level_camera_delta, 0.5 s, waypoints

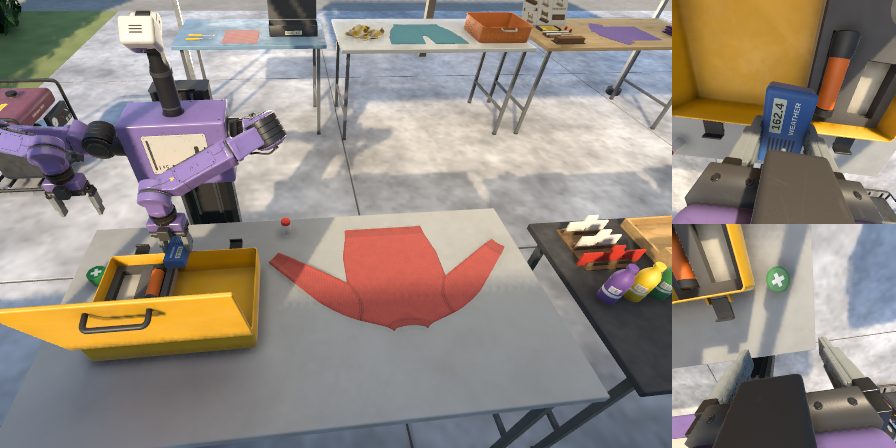R -748 777 830, 0 100 0, -99 0 -14, 94. L -449 838 741, 1 100 1, -100 1 -6, 58. Base. Camera 999, 2 70 71, 100 -3 0

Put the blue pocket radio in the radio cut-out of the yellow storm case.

R500500500500500500500 L368512447499495501494 B500500500
